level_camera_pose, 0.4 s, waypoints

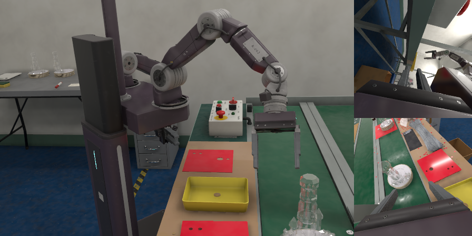R 242 485 900, -11 80 -60, -95 10 30, 98. L -48 659 1505, 43 1 -90, 1 -100 -1, 22. Camera 661, -2 35 94, 100 6 0
R561621475489580440405510530098 L488665626543501410501400499022

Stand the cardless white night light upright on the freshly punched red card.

R570616456513571430402499480101
